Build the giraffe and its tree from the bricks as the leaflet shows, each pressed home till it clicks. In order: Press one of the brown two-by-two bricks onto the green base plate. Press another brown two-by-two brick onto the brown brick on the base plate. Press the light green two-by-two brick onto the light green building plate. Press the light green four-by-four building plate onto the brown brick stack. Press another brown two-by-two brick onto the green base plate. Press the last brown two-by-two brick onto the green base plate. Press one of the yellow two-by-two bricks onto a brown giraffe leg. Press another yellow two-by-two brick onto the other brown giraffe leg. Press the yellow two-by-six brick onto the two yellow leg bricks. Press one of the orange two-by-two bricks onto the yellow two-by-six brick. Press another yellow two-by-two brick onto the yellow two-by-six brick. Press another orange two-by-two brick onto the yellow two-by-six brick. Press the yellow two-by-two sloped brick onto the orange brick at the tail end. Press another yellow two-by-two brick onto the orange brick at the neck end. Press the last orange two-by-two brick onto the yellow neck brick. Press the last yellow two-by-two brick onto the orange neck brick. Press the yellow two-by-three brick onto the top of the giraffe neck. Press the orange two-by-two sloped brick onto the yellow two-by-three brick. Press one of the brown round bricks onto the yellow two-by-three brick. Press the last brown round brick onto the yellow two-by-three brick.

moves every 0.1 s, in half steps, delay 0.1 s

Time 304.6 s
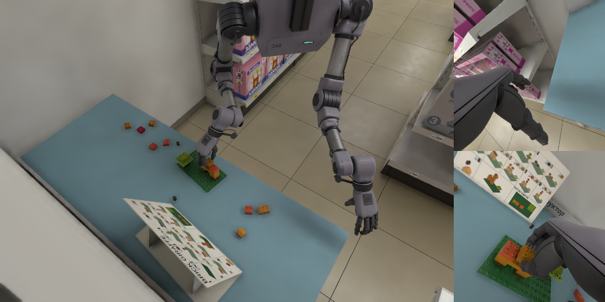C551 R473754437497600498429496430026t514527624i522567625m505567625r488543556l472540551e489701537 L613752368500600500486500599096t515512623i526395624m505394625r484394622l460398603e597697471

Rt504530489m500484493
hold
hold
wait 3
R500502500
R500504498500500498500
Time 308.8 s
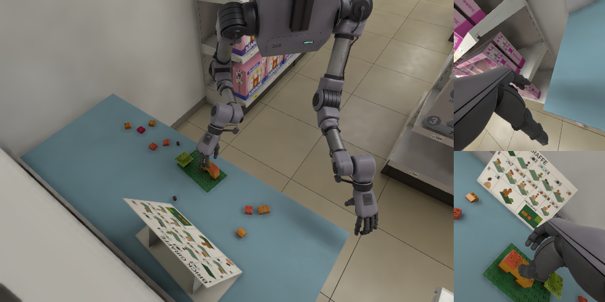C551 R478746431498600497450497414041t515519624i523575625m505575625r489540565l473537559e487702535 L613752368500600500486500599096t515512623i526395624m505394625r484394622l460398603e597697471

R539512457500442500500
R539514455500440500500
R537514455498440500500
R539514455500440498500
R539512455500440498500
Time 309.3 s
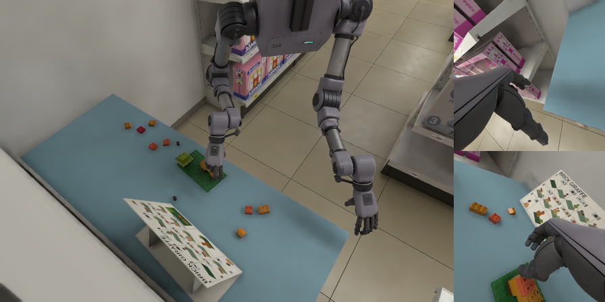C551 R488749419499600497500497400041t515519624i523575625m505575625r489540566l473537560e482704526 L613752368500600500486500599096t515512623i526395624m505394625r484394622l460398603e597697471

R539512455500442498500
R539512457500442500500
R539514457500442500500
R541514454500440498500
R539514455500440498500
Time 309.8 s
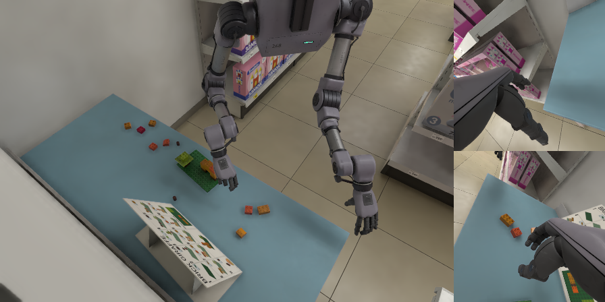C551 R498753408501600497550497414041t515519624i523575625m505575625r489540566l473537560e479707510 L613752368500600500486500599096t515512623i526395624m505394625r484394622l460398603e596697471

R539512455502442500500
R539512455502442500500
R541512454500440498500
R539512455500440498500
R539512457500442500500
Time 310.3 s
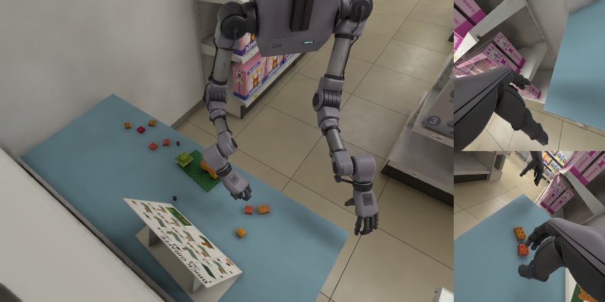C551 R508756396503600498587497450041t515519624i523575625m505575625r489540566l473537560e483708487 L613752368500600500486500599096t515512623i526395624m505394625r484394622l460398603e596697471

R537512459500448500500
R532510466500456500500
R521516475500466500500
R514522484500476500500
R507532491
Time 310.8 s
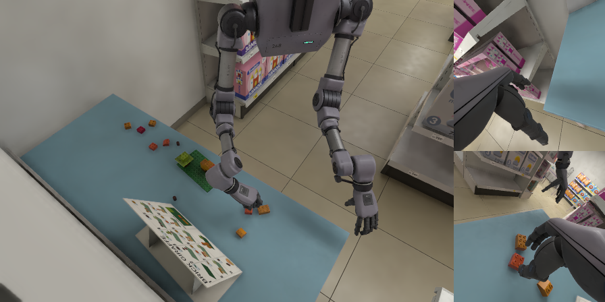C551 R515760388503600499599497485041t515519624i523575625m505575625r489540566l473537560e492705469 L613752368500600500486500599096t515512623i526395624m505394625r484394622l460398603e596697471

R502536498500496502500
R498526502
R500510500
hold
hold
hold
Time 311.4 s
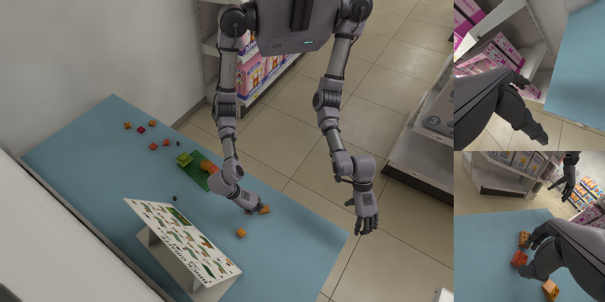C551 R515765388503600500599497487041t515519624i523575625m505575625r489540566l473537560e493705467 L613752368500600500486500599096t515512623i526395624m505394625r484394622l460398603e597697471

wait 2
R502516500
R504532501
R504540501500502500500
R500538502
R498524500
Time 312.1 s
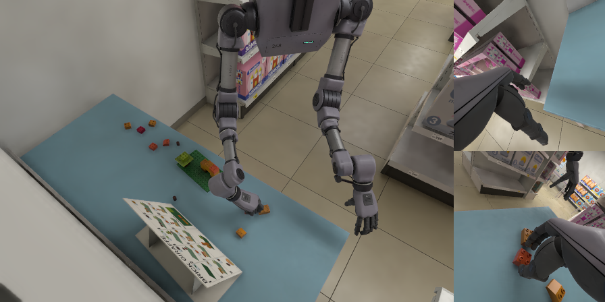C551 R516771388503600500599497486041t515519624i523575625m505575625r489540566l473537560e494704466 L613752368500600500486500599096t515512623i526395624m505394625r484394622l460398603e597697471

hold
R502504502m500501501
hold
hold
hold
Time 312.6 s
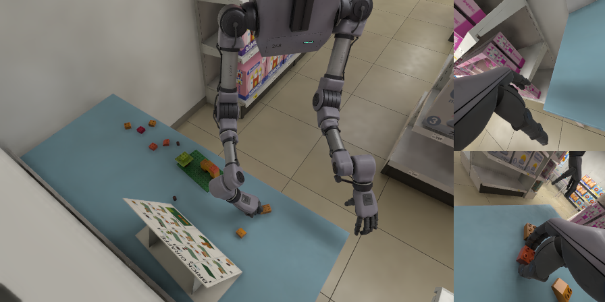C551 R516773388503600500599497486041t515519624i523575625m505575625r489540566l473537560e495704466 L613752368500600500486500599096t515512623i526395624m505394625r484394622l460398603e597697471

hold
R498498500
hold
hold
hold
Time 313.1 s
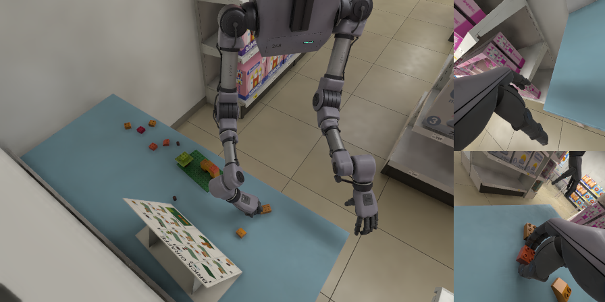C551 R516773388503600500599497486041t515519624i523575625m505575625r489540566l473537560e494704466 L613752368500600500486500599096t515512623i526395624m505394625r484394622l460398603e597697471

Rt500501500i500499500m500498500
Rt500505500i500495500m500495500
Rt500508500i499492500m500492500
Rt500510500i499490500m500495500
Rt500503500i500495500m500495500
Rt500505499i500497499m500496499
Rt502522493i499489496m500488495r500500498l500500498
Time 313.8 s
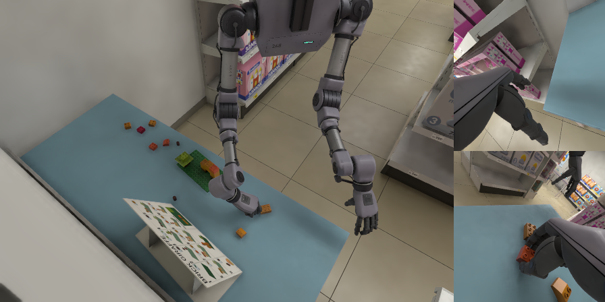C551 R516773388503600500599497486029t515524625i522567626m505568626r489540566l473537560e494704466 L613752368500600500486500599096t515512623i526395624m505394625r484394622l460398603e597697471

Rt504538484i499482493m500482491r500500497
Rt505542481i498480493m500480491l500500497
Rt505542481i498479493m500479491r500500497
Rr500500497l500500498
Rt506540482l500500498
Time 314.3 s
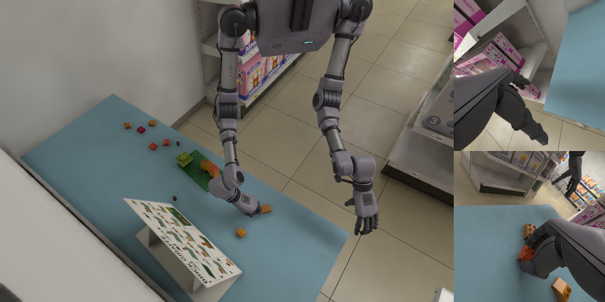C551 R516773388503600500599497486025t514527624i522567625m505567625r489540562l473538557e494704466 L613752368500600500486500599096t515512623i526395624m505394625r484394622l460398603e597697471

Rt506536484i498481493m500481491r500500497l500500498
Rt505533487i499483494m500483493l500500498
Rt505530489i499485495m500485494r500501497l500501498
Rt504528490m500486494l500501498
R500502500t504526491i499486496m500486495r500501498l500501498
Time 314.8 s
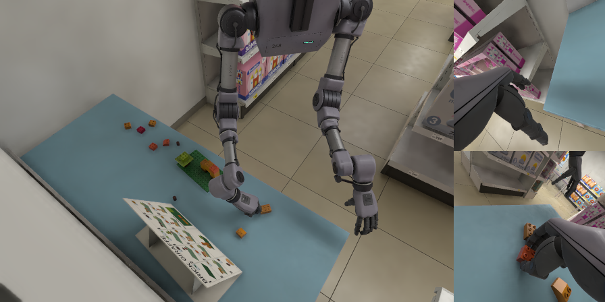C551 R516773388503600500599497486026t515526624i522567625m505567625r488541558l473538553e494704466 L613752368500600500486500599096t515512623i526395624m505394625r484394622l460398603e597697471

Rt503525491i499487496m500487495r500501498l500501498
Rt503525492
Rt503526491r500501499l500501499
Rt503528490i499485495m500486494l500501499
R500490500t503530489m500485494
R500472500i499484495
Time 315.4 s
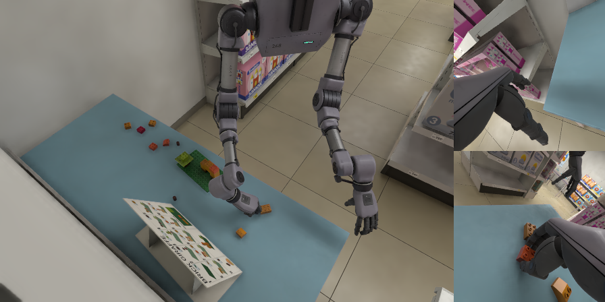C551 R516772388503600500599497486026t515526624i522567625m505567625r488543556l472540551e494704466 L613752368500600500486500599096t515512623i526395624m505394625r484394622l460398603e597697471

R498454502500498500500t504532488i499483495m500484494
R493442509500496500500m500484493
R484442518500490500500
R472450532500484500500t504531489i499484495
R456464548502476498500
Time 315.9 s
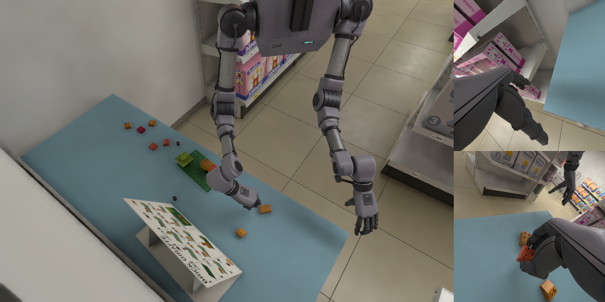C551 R513759392502600499600498492026t515526624i522567625m505567625r488543556l472540550e489705471 L613752368500600500486500599096t515512623i526395624m505394625r484394622l460398603e597697471

R438472564502468498500t503530489m500485494
R425474578502462500500
R418474587502458500500t503529490i499485496m500486495
R419474589502456500500i499485495
R417472589502454500500t504528490
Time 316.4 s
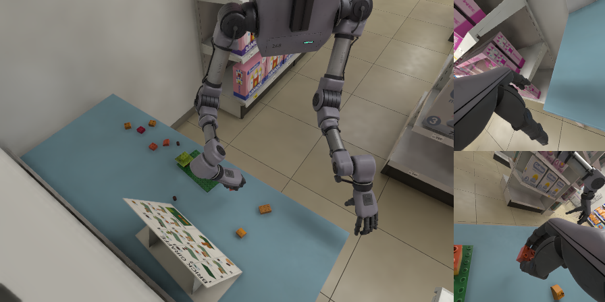C551 R495752412502600500597498525026t515526624i522567625m505567625r488543556l472540550e468702482 L613752368500600500486500599096t515512623i526395624m505394625r484394622l460398603e597697471

R416472587502454500500i499486495
R417474589502454500500t503527491i499486496
R418474587502458500500
R426476580502460498500
R436484567502466498500
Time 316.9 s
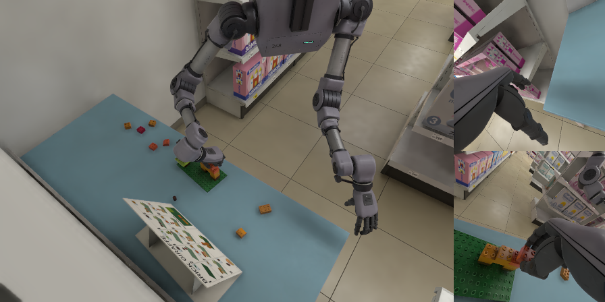C551 R474745434502600501580498559026t515526624i522567625m505567625r488543556l472540550e443687494 L613752368500600500486500599096t515512623i526395624m505394625r484394622l460398603e597697471

R450496553502474500500
R468514536500482500500
R479530523500488500500
R488542514502494500500
R495546507
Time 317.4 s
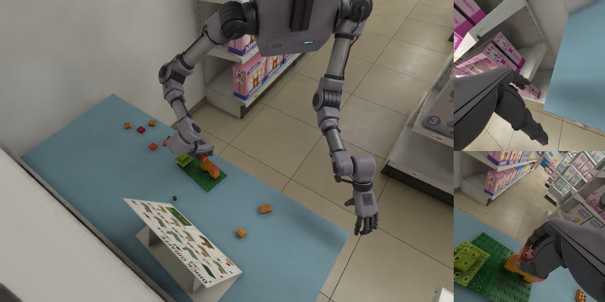C551 R466750443502600502570497571026t515526624i522567625m505566625r488543556l472540550e439683498 L613752368500600500486500599096t515512623i526395624m505394625r484394622l460398603e597697471

R500538502500498500500
hold
hold
hold
hold
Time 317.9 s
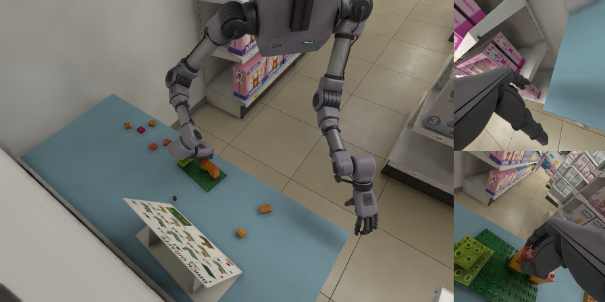C551 R466754443502600502570497572026t515526624i522567625m505566625r488543556l472540550e443687498 L613752368500600500486500599096t515512623i526395624m505394625r484394622l460398603e597697471

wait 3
R504500499500500502500
R508502499
R508504497
R504504498
R500504500
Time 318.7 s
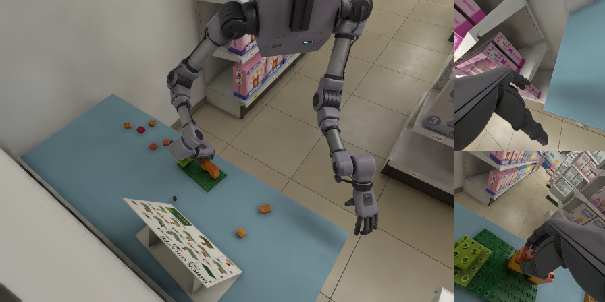C551 R467755443501600502570497572026t515526624i522567625m505566625r488543556l472540550e445689498 L613752368500600500486500599096t515512623i526395624m505394625r484394622l460398603e597697471

R500506500
R500506500
R500506500
R500506500
R500506500
